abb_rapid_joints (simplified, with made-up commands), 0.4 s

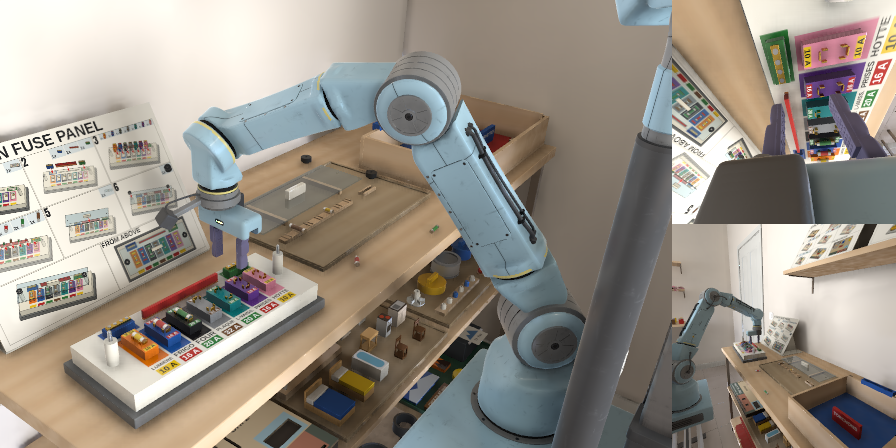R joints -38 29 -22 91 -9 73 84, 544 202 106, 0 0 -100, -100 3 0, 45. Torso joints 424. Base. Camera -158 892 677, 50 -73 -47, -81 -59 5
MoveAbsJ [-38.0,28.9,-22.5,91.0,-8.5,73.4,84.0], v10, fine, tool0;
g_MoveTo 45.3;
Set_torso [424.4];
Set_base [0.0,0.0,0.0];

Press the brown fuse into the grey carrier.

MoveAbsJ [-27.7,28.6,-22.8,92.8,-7.6,71.7,72.2], v300, fine, tool0;
Set_base [0.0,0.1,0.0];
